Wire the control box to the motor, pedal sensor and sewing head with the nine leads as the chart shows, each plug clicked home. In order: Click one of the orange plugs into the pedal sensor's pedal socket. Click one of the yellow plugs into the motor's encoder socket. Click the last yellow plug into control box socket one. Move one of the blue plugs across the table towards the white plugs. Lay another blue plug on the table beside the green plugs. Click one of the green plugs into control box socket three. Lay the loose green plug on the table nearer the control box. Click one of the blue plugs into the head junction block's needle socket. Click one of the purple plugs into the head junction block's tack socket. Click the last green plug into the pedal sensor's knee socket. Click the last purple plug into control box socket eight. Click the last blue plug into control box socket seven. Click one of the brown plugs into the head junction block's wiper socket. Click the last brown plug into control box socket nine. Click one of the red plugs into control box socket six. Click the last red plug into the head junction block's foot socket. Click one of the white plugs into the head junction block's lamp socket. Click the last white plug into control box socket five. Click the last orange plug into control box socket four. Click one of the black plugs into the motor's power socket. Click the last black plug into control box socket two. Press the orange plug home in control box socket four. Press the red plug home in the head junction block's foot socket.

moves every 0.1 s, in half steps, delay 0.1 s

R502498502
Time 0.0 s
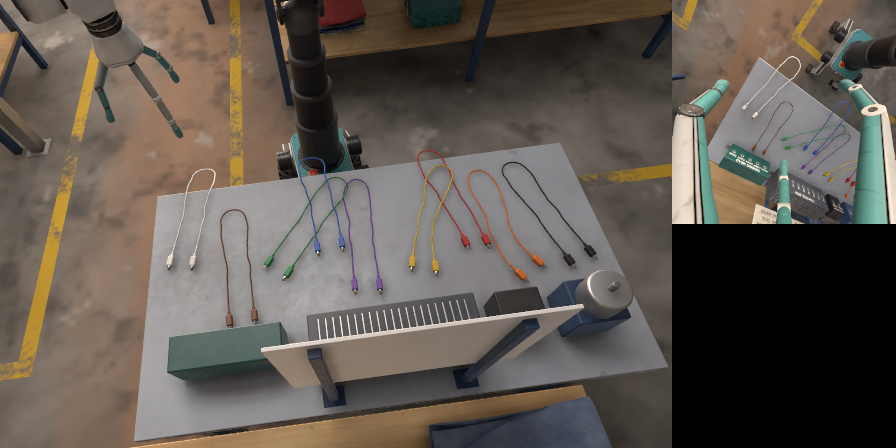C561 R395670416500600500598500522175t500404700i583548700m417548700e335589481

Rt500506500i495497500m505497500
R504500503t500512500i490494500m510494500
Rt500512500i490494500m510494500
R504500503t500511500i491495500m509495500
Rt500511500i490495500m510495500
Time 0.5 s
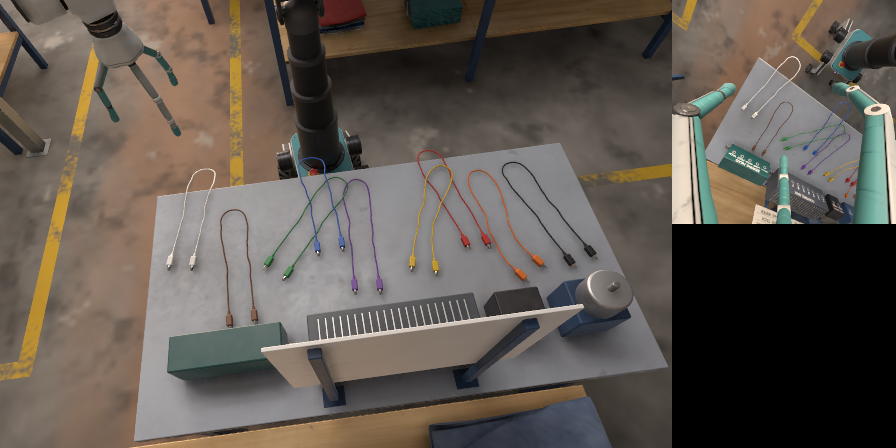C561 R395670417500600500598500522157t500415700i574542700m426542700e335589481

Rt500511500i490495500m510495500
Rt500511500i491495500m509495500
Rt500511500i491494500m509494500
Rt500511500i491494500m509494500
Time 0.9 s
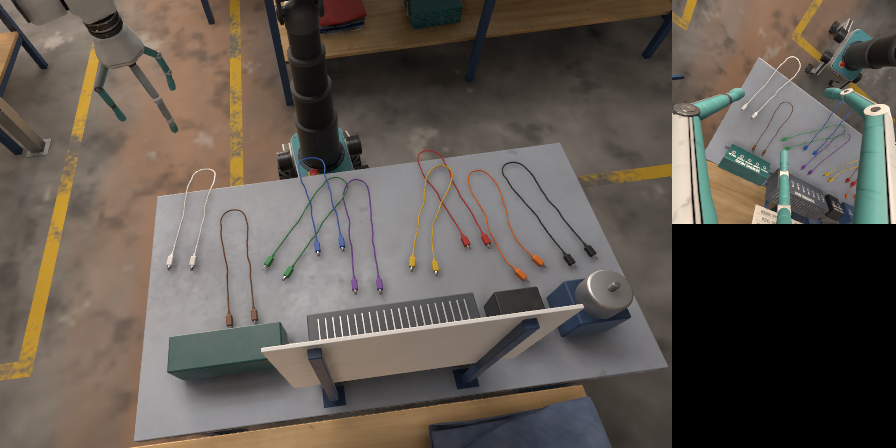C561 R395671417500600500598500522130t500429700i562536700m438536700e335589481

Rt500511500i490494500m510494500
R503496505t500511500i490494500m510494500
R505494505t500511500i490494500m510494500
Rt500511500i490494500m510494500
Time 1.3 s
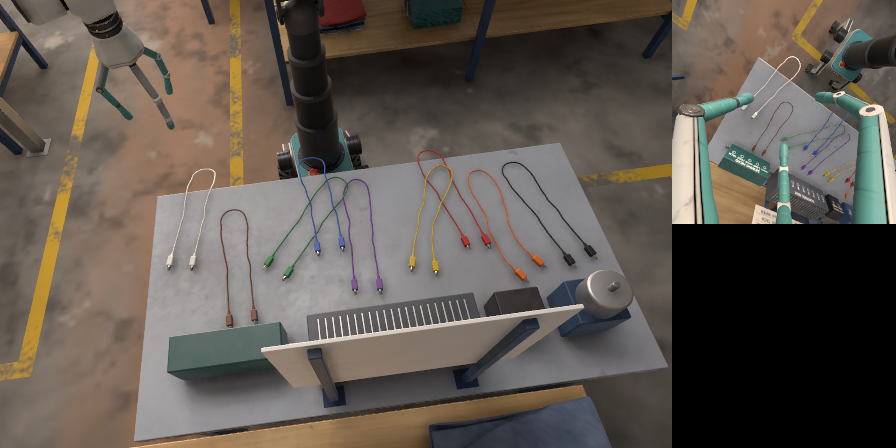C561 R395670417500600500598500522102t500444700i550529700m450529700e335589481

R504496503t500512500i490494500m510494500
Rt500512500i490494500m510494500
Rt500512500i489494500m511494500
Rt500512500i489494500m511494500
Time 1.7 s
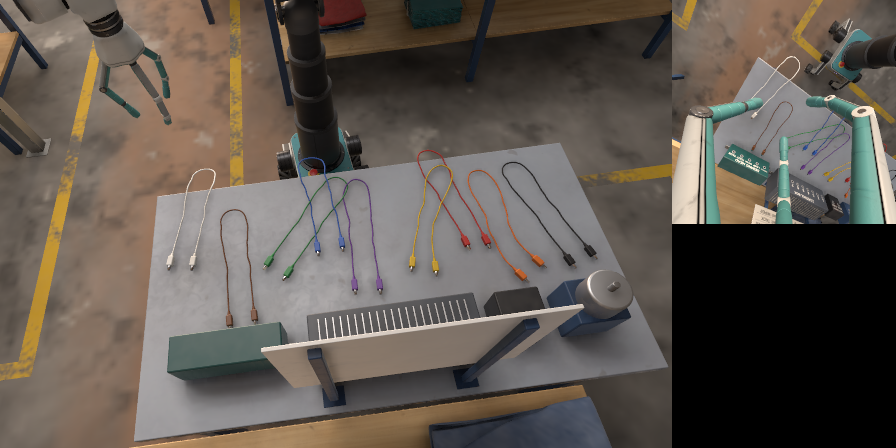C561 R395670417500600500598500522072t500459700i538521700m462521700e335589481

Rt500513500i489494500m511494500
Rt500513500i489494500m511494500
R502496502t500506500i490495500m510495500
Rt500504500i495497500m505497500e495520505
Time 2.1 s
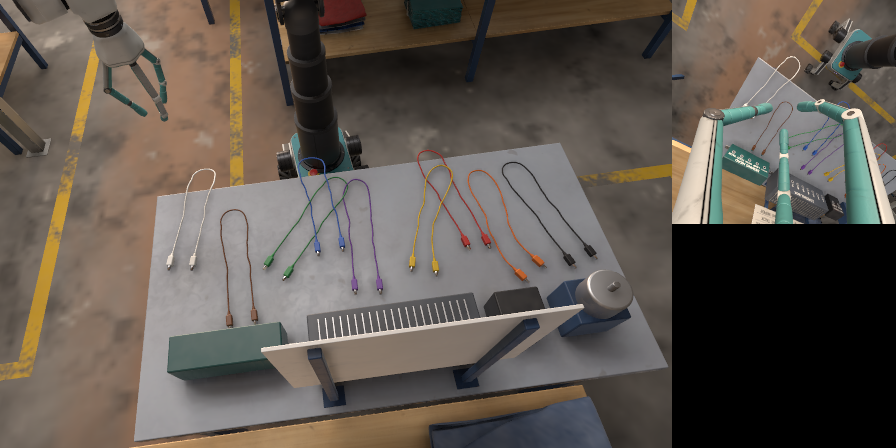C561 R395670417500600500598500522041t500475700i524514700m476514700e335589481

Rt500504499i497498499m503498499e497524506
Rt500502500i499499500m501499500e497530508
Re497530508
Re499534506
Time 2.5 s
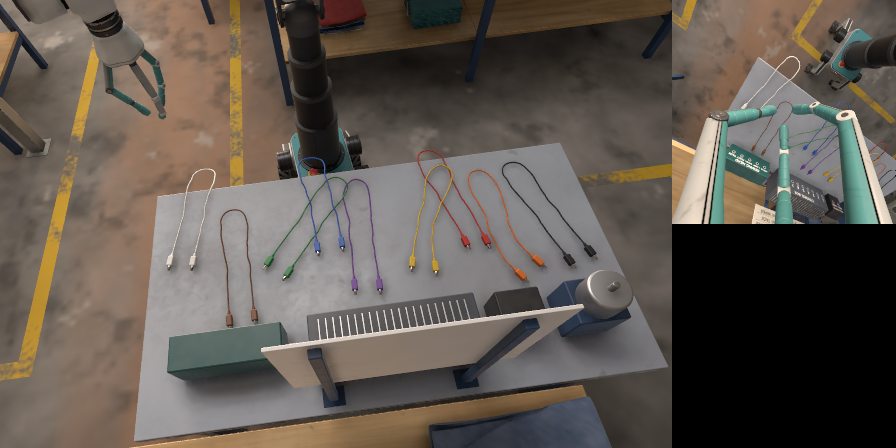C561 R395670417500600500598500522028t500481699i518510699m482510699e335591482

R504494503e499536506
Re499538506
Re499540506
Re501540506
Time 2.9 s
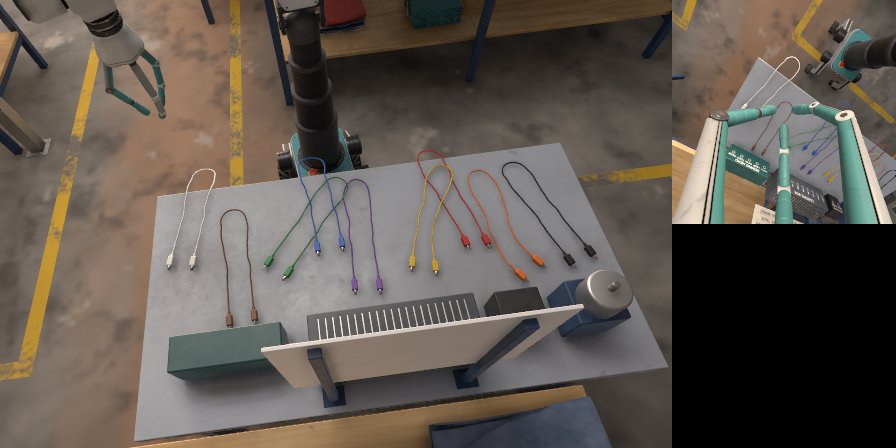C561 R395670417500600500598500522028t500480700i518510700m482510700e335595482

Re501544506
Re501544506
Re501544504
Re501542504
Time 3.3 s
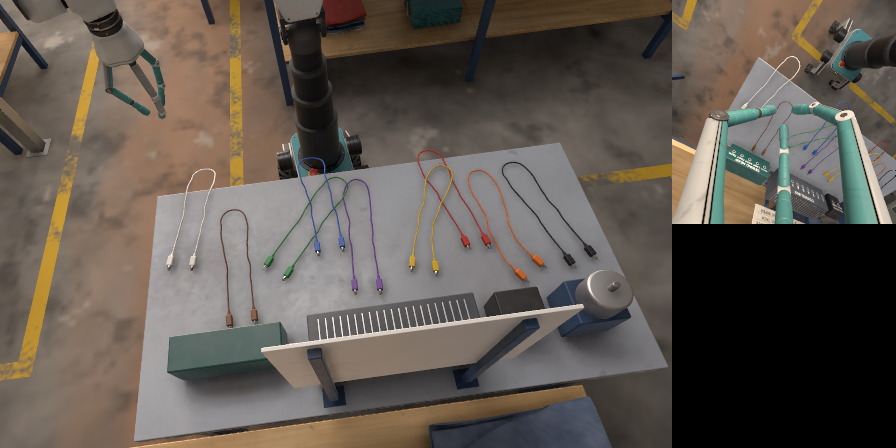C561 R395670417500600500598500522028t500480700i518510700m482510700e336601483

Re502542502
Re502542502
Re502542502
Re504542503
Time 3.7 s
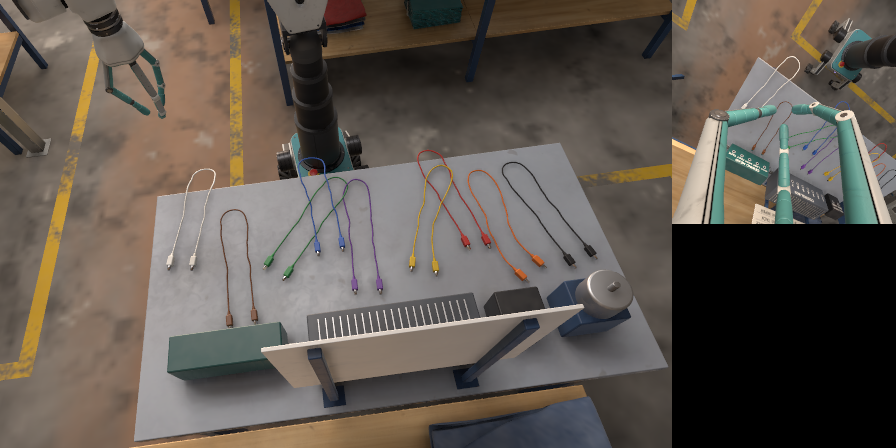C561 R395670417500600500598500522028t500480700i518510700m482510700e337607483

R501498504e504544501
Re502542500
Re502536498
R502498502e500528498
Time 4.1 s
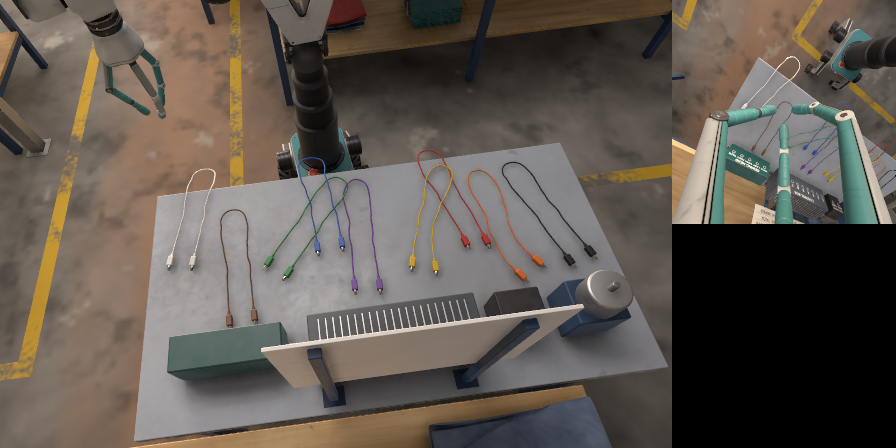C561 R395670417500600500598500522028t500480700i518510700m482510700e338613484

R504500503e500524498
Re500520498
hold
hold
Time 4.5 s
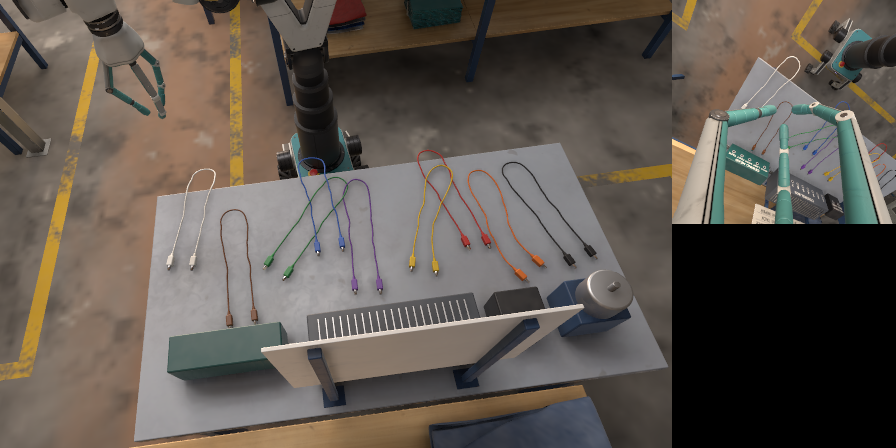C561 R395670417500600500598500522028t500480700i518510700m482510700e339616483

hold
hold
hold
R500500502
R493498505 B500502502
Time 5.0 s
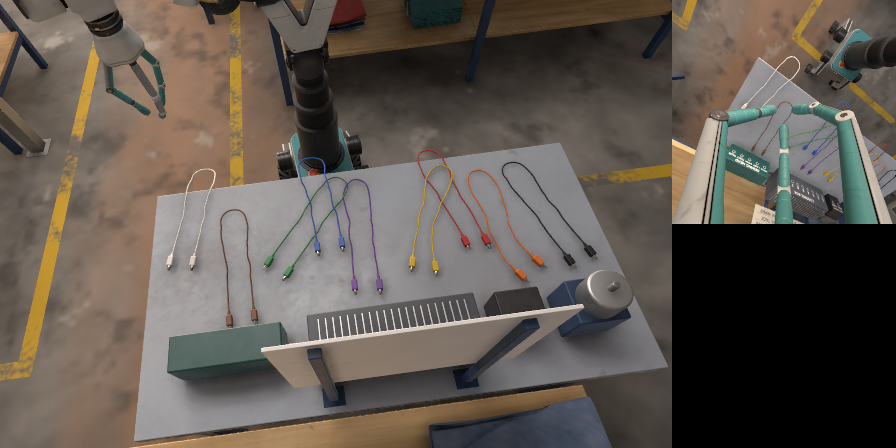C561 R395670417500600500598500522028t500480700i518510700m482510700e339617483

R480498509500502500500 B501505506
R467498512500504500500 B501508510
R458496516500506502500 B501511513
R449496518500508502500 B501513515
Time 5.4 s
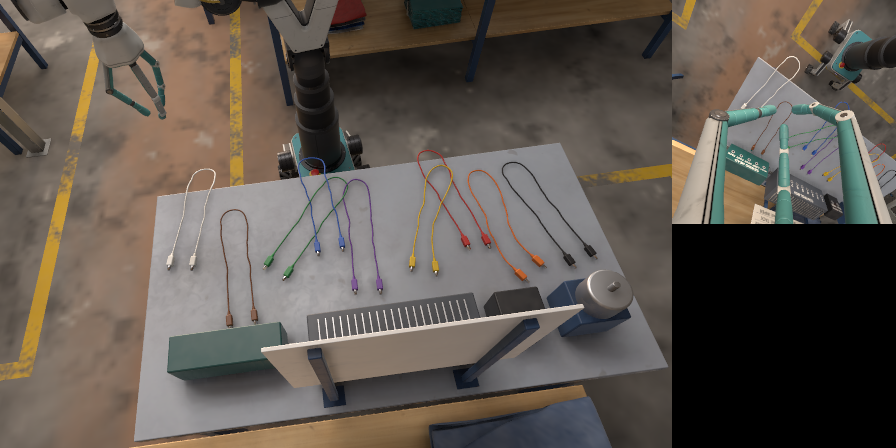C561 R395670416500600500597499522028t500480700i518510700m482510700e340619483

R447496519500508502500 B501513516
R449498517500508500500 B501511514
R454500514 B501509511
R467500510500504500500 B501506507
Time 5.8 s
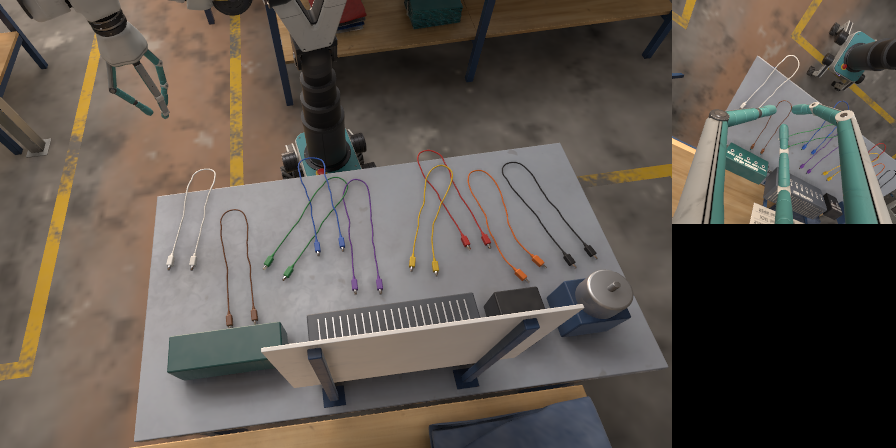C561 R397670417500600500598500522028t500480700i518510700m482510700e343628481

R482500506
hold
hold
hold
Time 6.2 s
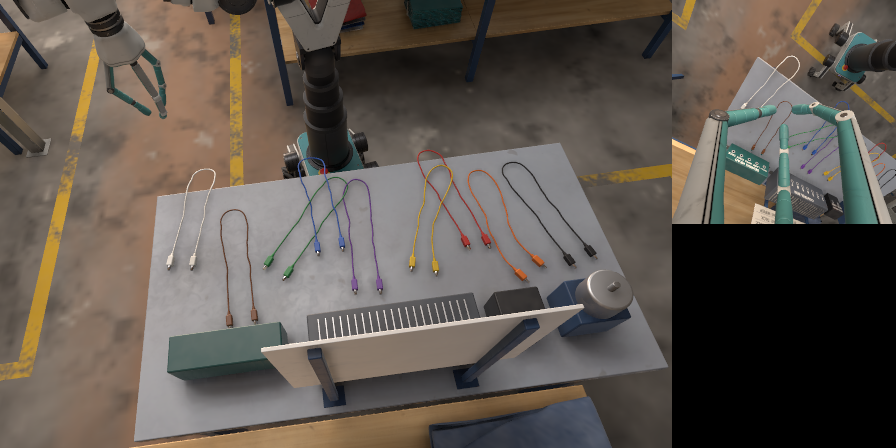C561 R395670417500600500598500522028t500480700i518510700m482510700e343633480

hold
hold
hold
Re497524489
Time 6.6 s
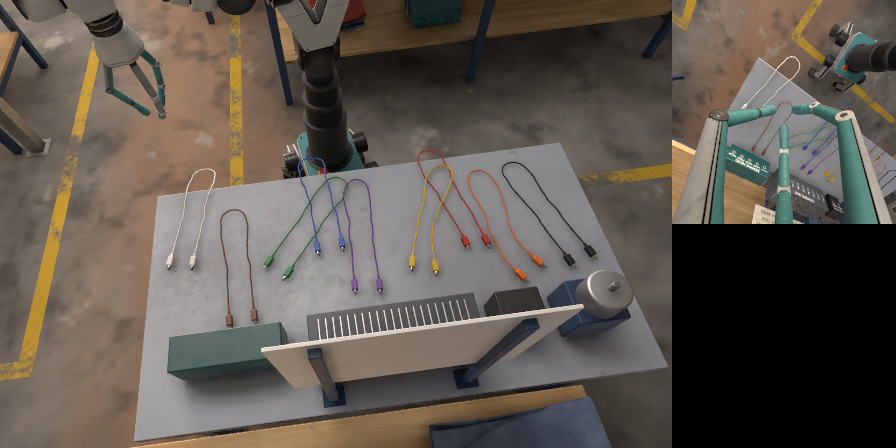C561 R395670417500600500598500522028t500480700i518510700m482510700e343633480

hold
R501498502
hold
hold
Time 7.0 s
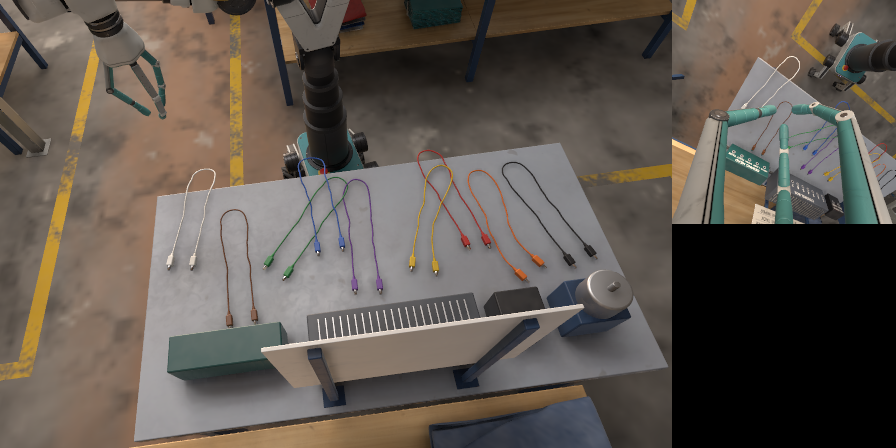C561 R395670417500600500598500522028t500480700i518510700m482510700e343635479

hold
R526504496
R552510491e516448502
R585518485e534404503
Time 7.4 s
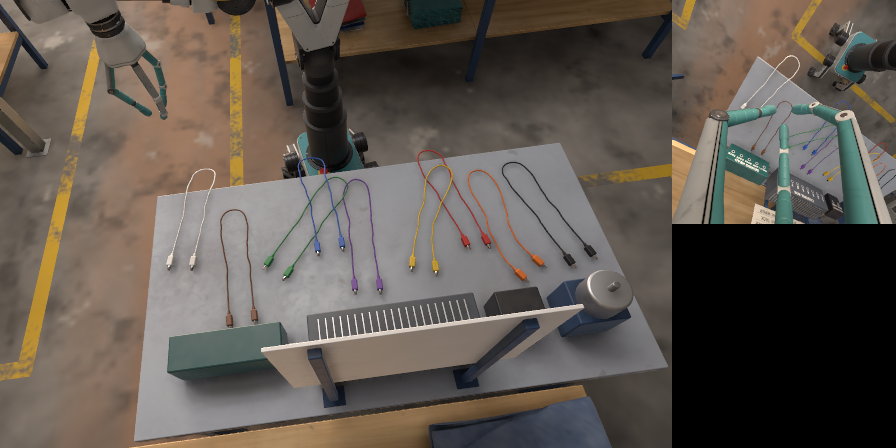C561 R397671416500600500598500522028t500480700i518510700m482510700e343634479

R606522480e548396490
R622528478496494499500
R628532476492486500500
R631532474487476501500
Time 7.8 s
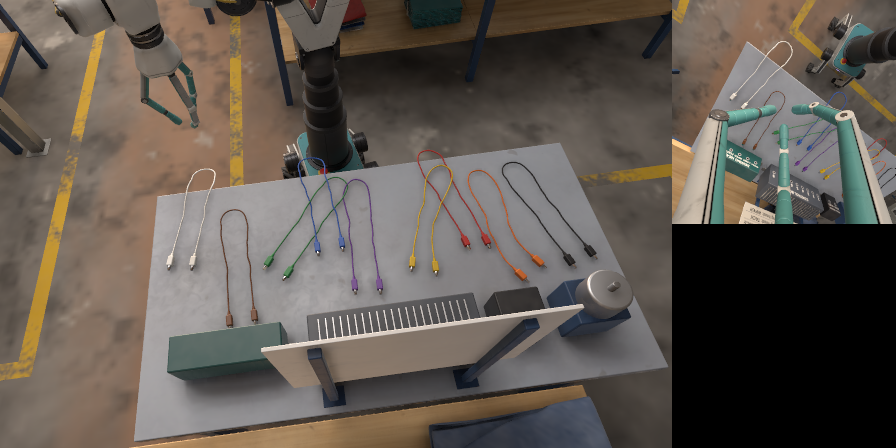C561 R414675413499600500597501523028t500480700i518510700m482510700e352615477

R630530476485468502500
R630530478482464504500e568454443
R630532478481462503500e568468437
R630532478481460503500e574472439
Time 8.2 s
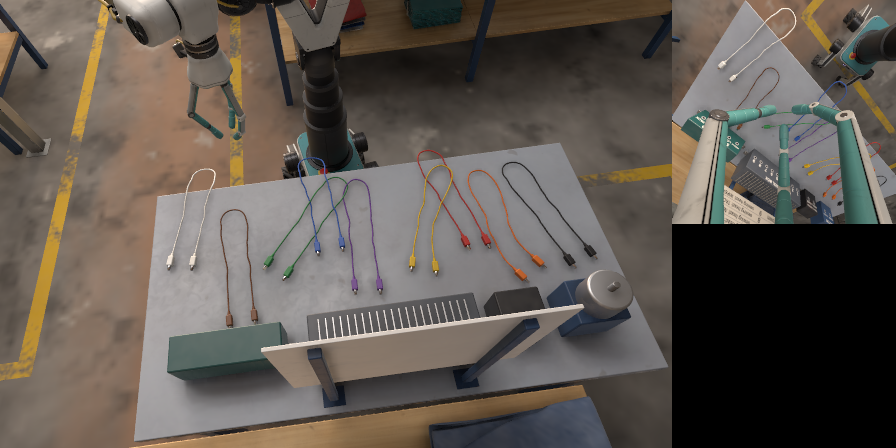C561 R436681407496600491591507540028t500480700i518510700m482510700e366602467

R630532478481460503500e582470441
R630530478481460503500e583482435
R630530478481462503500e576508423
R628532478481462503500e571532411
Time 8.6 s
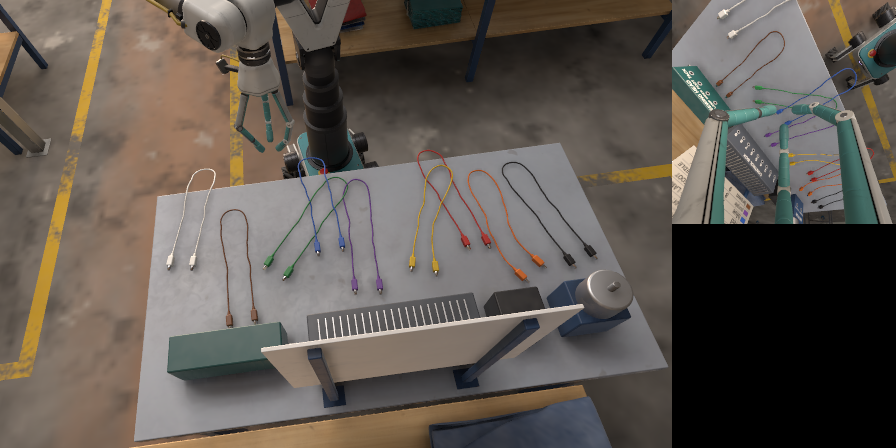C561 R459687402496598480579515559028t500480700i518510700m482510700e381596456

R626534477482462504500e570548407
R626532477482460506500e574556408
R625532479482462506500e577560413
R615528480482466504500e572552430
